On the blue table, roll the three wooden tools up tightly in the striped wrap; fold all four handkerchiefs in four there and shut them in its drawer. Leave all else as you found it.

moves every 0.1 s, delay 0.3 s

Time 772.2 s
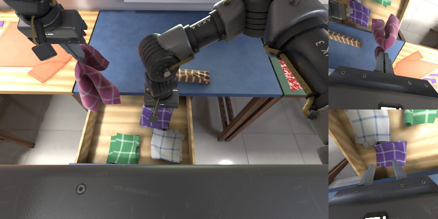C561 R502643321500600509400500504049e552545330 L447581331499597524400500499002e391497299 E500562

R493482501502495514500 L500487500e500490492
R492482501502494515500 L500487500500500500500e501489490
R491482500502494516500 L500487500e501489490
R491482500502494516497 L500486499
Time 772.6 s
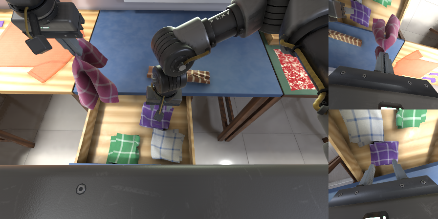C561 R499637321484598511401484497049e561544331 L447577331500597524400500499002e391494297 E500562

R491481500503494517500 L501487500
R491481500503493517500 L500488500
R491482500502493517500 L500490500
R491483500502493517500 L500492500
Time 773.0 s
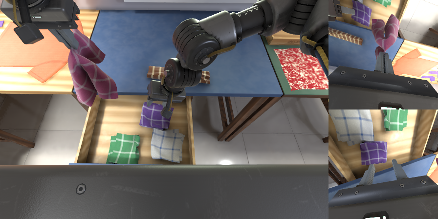C561 R495630321463592512407464489048e575544331 L447572331500597524400500499002e391490293 E500562

R490485500502494517500 L500494500
R490487500503494517500 L500496500
R490489500503494517500e529526489
R490491500502493517500
